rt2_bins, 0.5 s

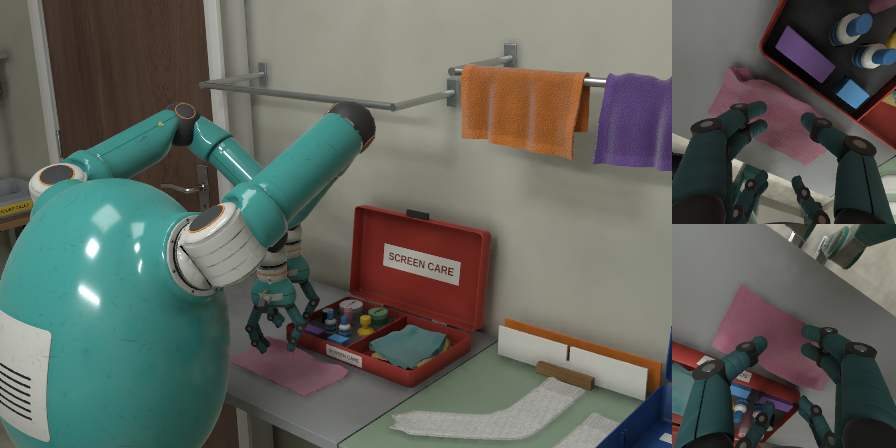R 312 -31 87, 3 1 -100, -53 85 0, 37, tips 0 -27 146, 12 27 147, -12 27 147. L 414 31 88, -2 -2 -100, 52 -85 0, 37, tips 0 28 146, 12 -27 147, -12 -27 147. Base. Camera -762 -1204 846, 70 65 -31, 67 -74 -4

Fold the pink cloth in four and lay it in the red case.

0 128 142 122 131 130 63 180 128 128 128 128 128 128 128 128 128 123 113 123 132 130 64 180 128 128 128 128 128 128 128 128 128 128 128 128
